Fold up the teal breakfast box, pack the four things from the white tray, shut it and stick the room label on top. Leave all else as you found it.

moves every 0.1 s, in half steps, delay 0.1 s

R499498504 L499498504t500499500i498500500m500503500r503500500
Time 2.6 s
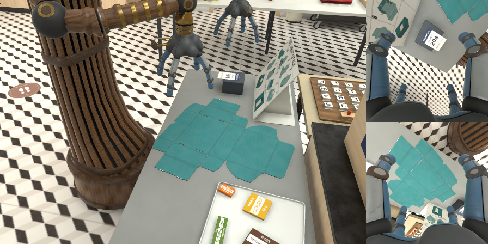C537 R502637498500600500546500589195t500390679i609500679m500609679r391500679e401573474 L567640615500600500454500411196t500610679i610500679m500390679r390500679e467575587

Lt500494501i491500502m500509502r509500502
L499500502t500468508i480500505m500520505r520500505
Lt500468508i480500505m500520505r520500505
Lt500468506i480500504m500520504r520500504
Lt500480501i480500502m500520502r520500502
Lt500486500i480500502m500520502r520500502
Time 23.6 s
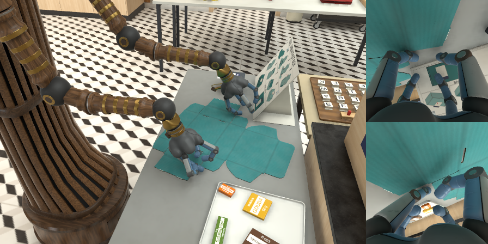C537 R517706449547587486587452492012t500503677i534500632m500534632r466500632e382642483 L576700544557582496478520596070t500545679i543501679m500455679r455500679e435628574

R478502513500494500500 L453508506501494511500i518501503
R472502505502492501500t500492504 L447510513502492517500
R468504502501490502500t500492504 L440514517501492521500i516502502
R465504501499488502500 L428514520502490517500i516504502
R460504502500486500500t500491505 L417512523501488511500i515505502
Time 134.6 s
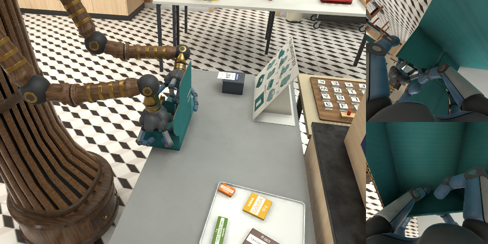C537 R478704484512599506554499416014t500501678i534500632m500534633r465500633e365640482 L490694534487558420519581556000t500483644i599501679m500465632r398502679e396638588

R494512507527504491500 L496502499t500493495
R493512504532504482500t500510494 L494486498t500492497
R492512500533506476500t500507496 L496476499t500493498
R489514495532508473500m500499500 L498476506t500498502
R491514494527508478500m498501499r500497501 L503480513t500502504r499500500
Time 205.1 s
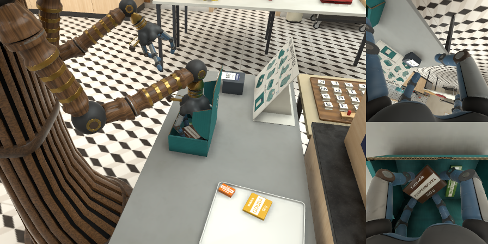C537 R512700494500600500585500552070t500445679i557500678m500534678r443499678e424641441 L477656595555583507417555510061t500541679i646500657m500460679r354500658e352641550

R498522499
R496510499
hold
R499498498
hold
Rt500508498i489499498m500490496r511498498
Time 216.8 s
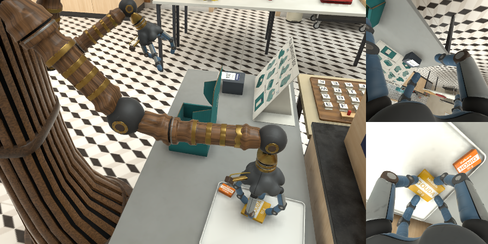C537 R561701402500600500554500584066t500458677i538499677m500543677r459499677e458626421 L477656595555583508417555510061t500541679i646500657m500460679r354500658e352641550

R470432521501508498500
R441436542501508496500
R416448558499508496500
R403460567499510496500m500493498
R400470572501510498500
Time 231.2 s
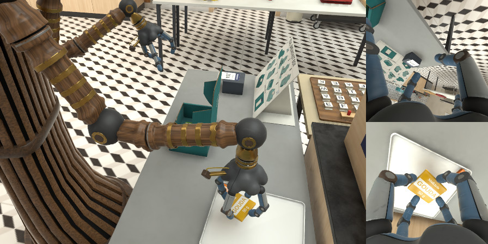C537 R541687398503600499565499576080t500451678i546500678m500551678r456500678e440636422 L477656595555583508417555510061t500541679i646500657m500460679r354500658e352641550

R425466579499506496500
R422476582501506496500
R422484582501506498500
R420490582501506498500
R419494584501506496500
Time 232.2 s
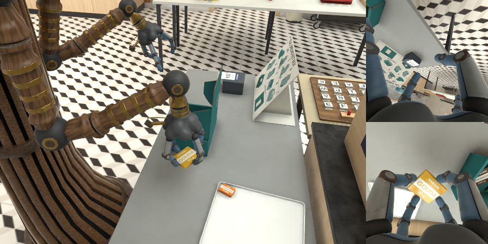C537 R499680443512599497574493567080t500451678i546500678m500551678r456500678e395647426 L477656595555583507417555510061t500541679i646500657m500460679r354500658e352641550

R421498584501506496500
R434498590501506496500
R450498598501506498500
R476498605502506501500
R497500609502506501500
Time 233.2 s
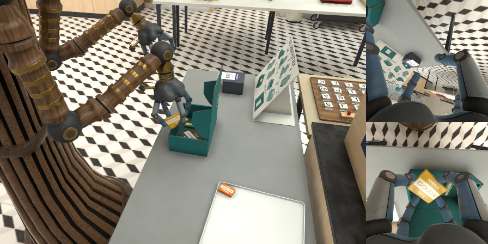C537 R496680496511599496582493556080t500451678i546500678m500551678r456500678e412644437 L477656596555583507417555510061t500541679i646500657m500460679r354500658e352641550

R594512490508506517500
R568532477508506515500
R536544483506504510500
R511530491
R501508496
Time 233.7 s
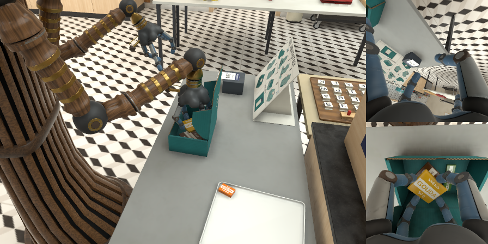C537 R511687494499600499585501552080t500451678i546500678m500551678r456500678e425641441 L478656595555583507417555510061t500541679i646500657m500460679r354500658e352641550

hold
hold
hold
hold
R499500496
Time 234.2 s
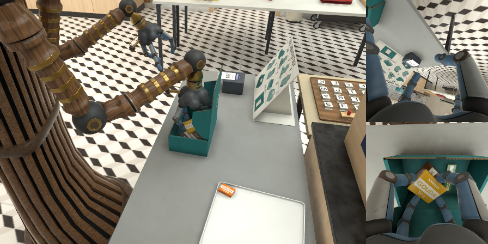C537 R511688494500600500585500552080t500451678i546500678m500551678r456500678e425641440 L477656595555583507417555510061t500541679i646500657m500460679r354500658e352641550

hold
hold
hold
R499516498
R499534498
R499542498
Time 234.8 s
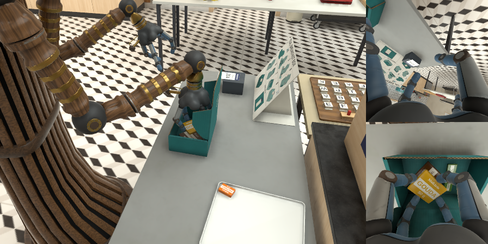C537 R511691494500600500585500552080t500451678i546500678m500551678r456500678e424641440 L477656596555583507417555510061t500541679i646500657m500460679r354500658e352641550

R497542497
R497534497
R499524498
R498510499
R498502499
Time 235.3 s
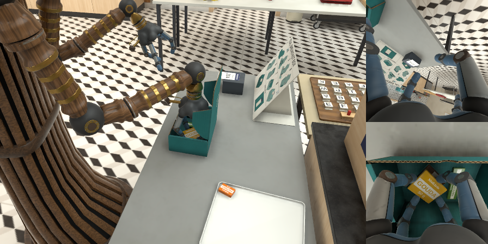C537 R511700493500600500585500552080t500451678i546500678m500551678r456500678e423642439 L477656595555583507417555510061t500541679i646500657m500460679r354500658e352641550

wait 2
Rt500504499i495500499m500495499r505500499
Rt500501500i499500500m500499500r501500500
R499498498500502500500t500499500i501500500m500501500r499500500
Rt500498500i502500500m500502500r498500500
Rt500498500i502500500m500502500r498500500
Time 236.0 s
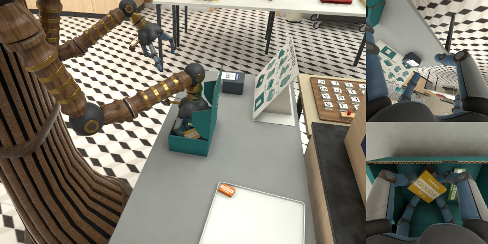C537 R511700493500600500586500552083t500449679i548500679m500552679r455500679e423642439 L477656595555583507417555510061t500541679i646500657m500460679r354500658e352641550

Rt500497500i503500500m500503500r497500500
Rt500495500i508500500m500505500r490500500
Rm500503500
Ri506500500
Rt500499500
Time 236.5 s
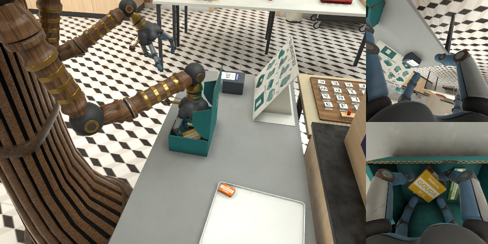C537 R511700494500600500586500552093t500444679i556500679m500556679r445500679e423642439 L477656595555583507417555510061t500541679i646500657m500460679r354500658e352641550

Rr498500500
Rr499500500
R498496499
R498492499
R499478498
R499460498
R499442498
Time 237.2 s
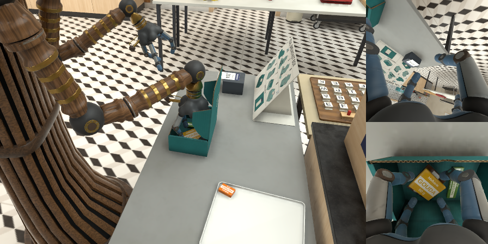C537 R511695494500600500586500552093t500444679i556500679m500556679r444500679e423642440 L477656595555583507417555510061t500541679i646500657m500460679r354500658e352641550

R498430499
R499442498
R499472498
hold
hold
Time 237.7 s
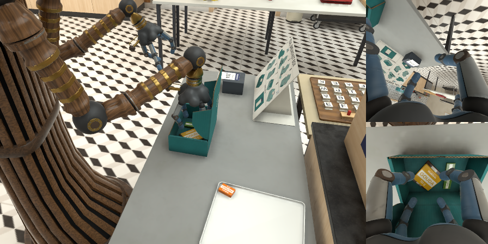C537 R511684494500600500586500552093t500444679i556500679m500556679r444500679e426641440 L477656595555583507417555510061t500541679i646500657m500460679r354500658e352641550

R471478507498492493500t500503500i497500500m500497500r503500500
R440462515496486484500t500508500i492500500m500492500r508500500
R408474504495486482500t500512500i488500500m500488500r512500500
R391494481495486482500t500512500i488500500m500488500r512500500
R409504438497488489500t500502500i497500500m500498500r502500500
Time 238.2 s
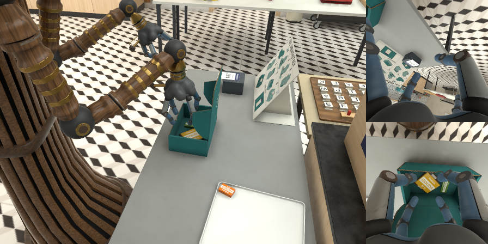C537 R494679494513599497579491561072t500455679i546500679m500546679r454500679e408645435 L477656596555583507417555510061t500541679i646500657m500460679r354500658e352641550

R439504396497490495500t500505499i493500498m500493498r507500498
R466502375498490499500t500502500i496500500m500496500r503500500
R486502370498490501500t500504499i496500499m500496499r504500499
R519502377496492505500t500500501i500500501m500501501r499500501
R554502386498492506500t500501500i499500500m500499500r501500500
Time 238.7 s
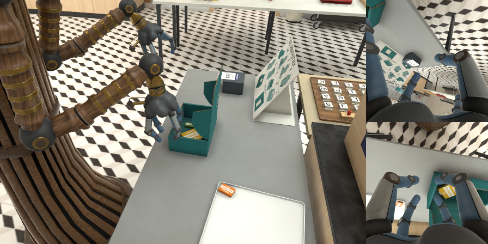C537 R487680463514599497573491568063t500459678i541500678m500541678r459500678e388647426 L477656595555583507417555510061t500541679i646500657m500460679r354500658e353641550

R581502400498492506500t500504499i495500499m500495499r505500499
R596504412498492508500t500501500i499500500m500499500r501500500
R603502418500492508500i501500501m500500501
R603502418500492506500t500498501r498500501
R603508420500490506500
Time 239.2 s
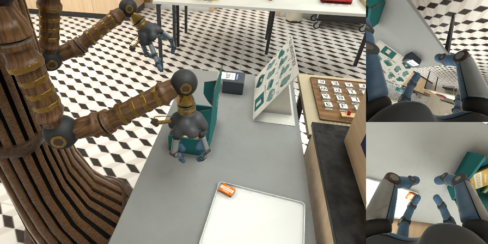C537 R513681438507600499567496574061t500460679i540500679m500540679r460500678e411645428 L478656595555583507417555510061t500541679i646500657m500460679r354500658e353641550

R600514421500492506500
R594522428500492506500
R584532436499492504500
R560544454499494502500
R532546475500496500500
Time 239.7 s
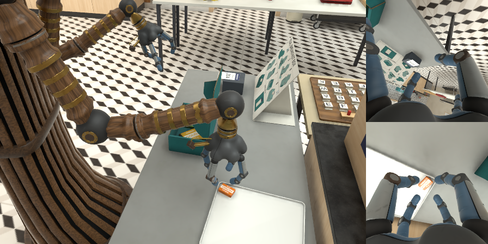C537 R537689420499600501561500579062t500460679i541500679m500541679r459500679e435638426 L478656595555583507417555510061t500541679i646500657m500460679r354500658e352641550

R511530491499498498500
hold
hold
R498498499
hold
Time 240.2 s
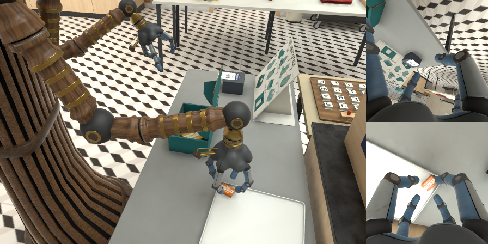C537 R539693419500600500560500580062t500460679i541500679m500541679r459500679e436638426 L477656595555583507417555510061t500541679i646500657m500460679r354500658e352641550

hold
R498500501
hold
hold
hold
R498518499500498500500
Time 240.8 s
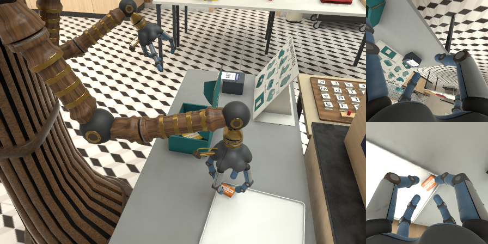C537 R539693419500600500560500580062t500460679i541500679m500541679r459500679e436638426 L477656595555583507417555510061t500541679i646500657m500460679r354500658e352641550

R498536499500496500500
R498536499500496500500
R499528498
R505514491
R509504484
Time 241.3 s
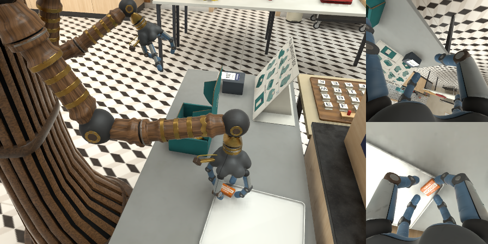C537 R539702419500600500558500581062t500460679i541500679m500541679r459500679e436638426 L477656595555583507417555510061t500541679i646500657m500460679r354500658e352641550

R515498477
R517498476e522490502
R517498476
R513498481
R505500495
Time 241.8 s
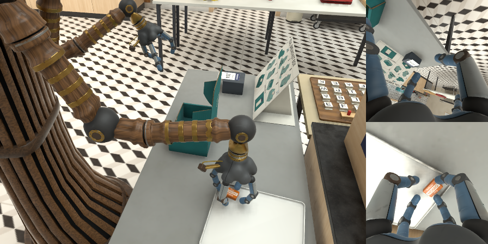C537 R544702413500600500558500581062t500460679i541500679m500541679r459500679e441636425 L477656595555583507417555510061t500541679i646500657m500460679r354500658e352641550

R497504512
R495510511
R497514503
R498510499
hold
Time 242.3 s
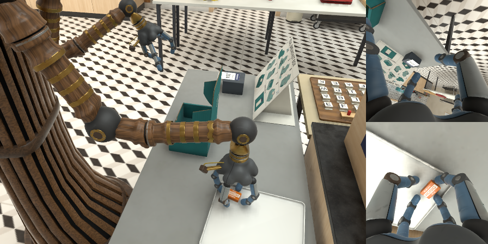C537 R544704414500600500558500581061t500460679i541500679m500540679r459500679e440636425 L477656595555583507417555510061t500541679i646500657m500460679r354500658e352641550

hold
Rt500505500i495500500m500495500r505500500
hold
Rt500505500i494500500m500495500
Rt500505500i494500500m500495500r505500500
Rt500505500i495500500m500495500r505500500
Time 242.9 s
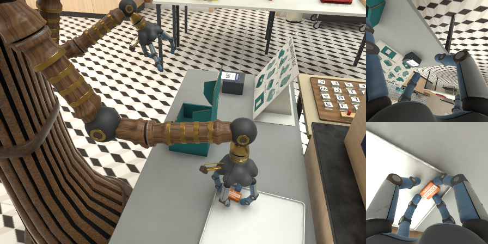C537 R544704414500600500558500581052t500465679i536500679m500536679r464500679e440636425 L477656595555583507417555510061t500541679i646500657m500460679r354500658e352641550

Rt500505500i494500500m500495500r505500500
R498502499t500505500i500500499m500500499r500500499
Rt500505500m500500499r500500499
Rt500505500
Rt500505500
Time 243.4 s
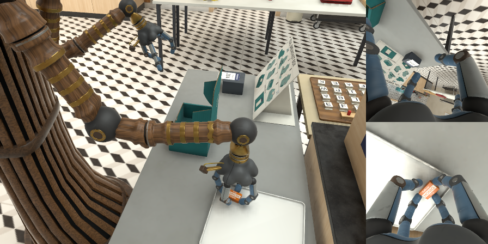C537 R544704414500600500558500581042t500473679i535499679m500534679r465500679e440636425 L477656595555583507417555510061t500541679i646500657m500460679r354500658e352641550

Rt500505500
Rt500505500i500501500
Rt500505500
Rt500505500
Rt500505500
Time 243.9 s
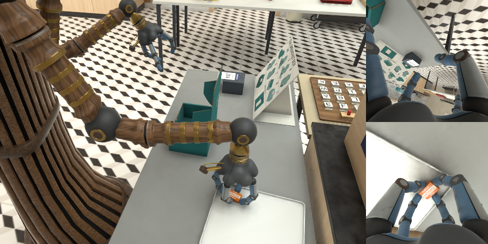C537 R544704414500600500558500581035t500480679i535500679m500534679r465500679e440636425 L477656595555583507417555510061t500541679i646500657m500460679r354500658e352641550

Rt500501499i497500499m500497499r503500499
Rt500504497i491499497m500491497r508500497
Rt500506495i487499495m500485494r513500495
Rt500508496i487500495r513501495
hold
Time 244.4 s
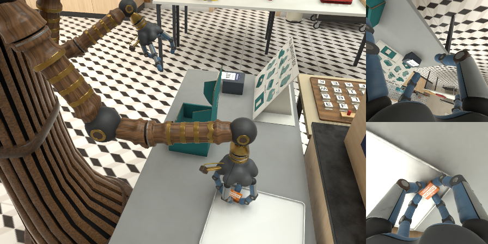C537 R544704414500600500558500581031t500482678i533500678m500533678r467499678e440636425 L477656595555583507417555510061t500541679i646500657m500460679r354500658e352641550

hold
Rt500507496
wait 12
R498498499
R498492499
R498486499
R498480499
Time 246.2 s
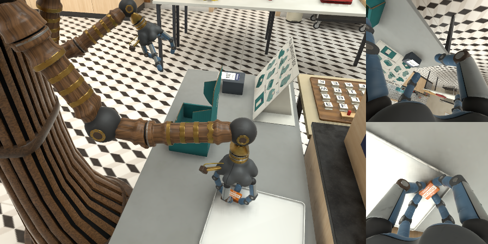C537 R544703414500600500558500581031t500482678i533500678m500533678r467499678e440636425 L477656595555583507417555510061t500541679i646500657m500460679r354500658e352641550

R495466503500502500500
R490444506500504500500
R474432518499506498500
R448432538499508496500
R425444554499508496500t500506497i488501495m501487494r512502495
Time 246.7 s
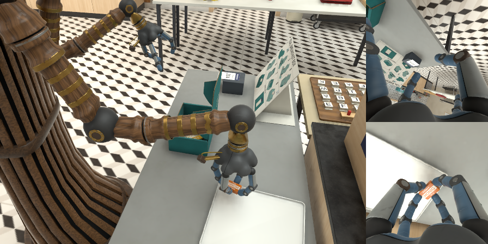C537 R540690417502600500561499579031t500482678i533500678m500533678r467499678e434639427 L478656595555583508417555510061t500541679i646500657m500460679r354500658e352641550

R412458563499508496500
R409472569499508496500
R408482570501508496500
R406490570501508496500
R406494572501508496500
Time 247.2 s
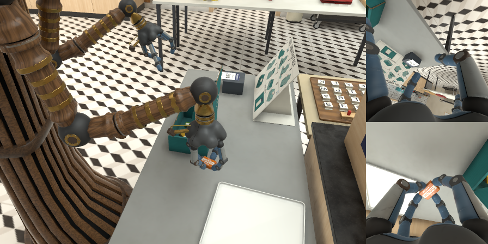C537 R516681435508600498567496574031t500482678i533500678m500533678r467500678e410645428 L477656595555583507417555510061t500541679i646500657m500460679r354500658e352641550

R406496572501510496500
R405498574499508496500
R409498577499508496500
R418498581501508496500
R438498591503510497500
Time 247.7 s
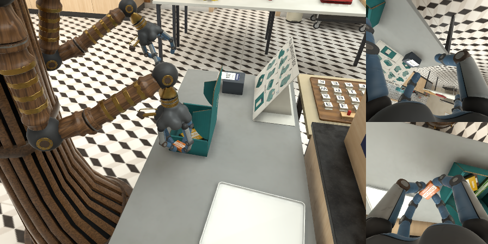C537 R491680456514599496573493568031t500482678i533500678m500533678r467500678e389647426 L477656595555583507417555510061t500541679i646500657m500460679r354500658e352641550

R463500604502510499500
R491500611502508501500
R513500613502508501500i488502494m500487494
R536496605504508501500
R555494594505510505500
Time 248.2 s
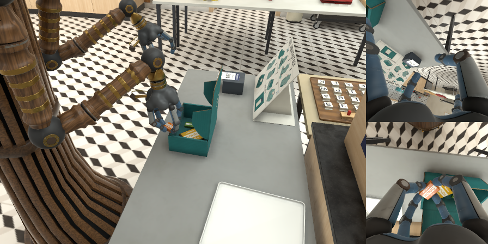C537 R488680485515599495579491561031t500482678i533500678m500533678r467500678e401646432 L478656595555583507417555510061t500541679i646500657m500460679r354500658e353641550

R574496562506510510500
R593498517507508514500
R588508489508508517500
R563528482508508515500
R533532486506504510500
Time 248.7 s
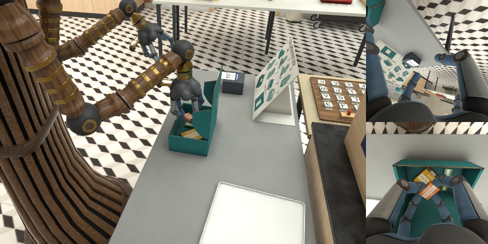C537 R509681495503600498585499553031t500482678i533500678m500533678r467500678e425641441 L478656595555583507417555510061t500541679i646500657m500460679r354500658e352641550

R511514491503502503500
R501500496
R499498498
hold
hold
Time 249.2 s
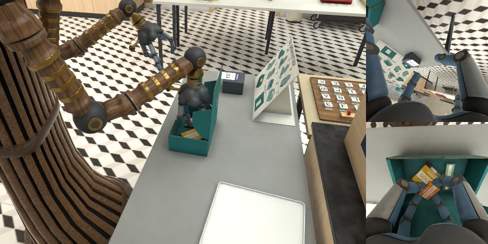C537 R511685494500600500586500552031t500482678i533500678m500533678r467500678e426641441 L477656596555583507417555510061t500541679i646500657m500460679r354500658e352641550

hold
R499498496
R499498496
hold
hold
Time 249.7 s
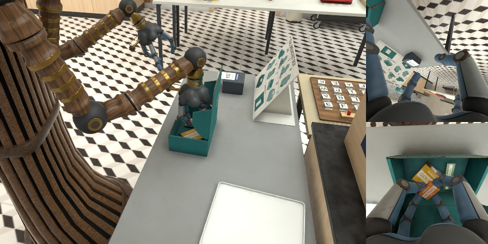C537 R511685494500600500586500552031t500482678i533500678m500533678r467500678e426641441 L477656595555583507417555510061t500541679i646500657m500460679r354500658e352641550

R499516498
R499536498
R499544498
R498542499
R498534499
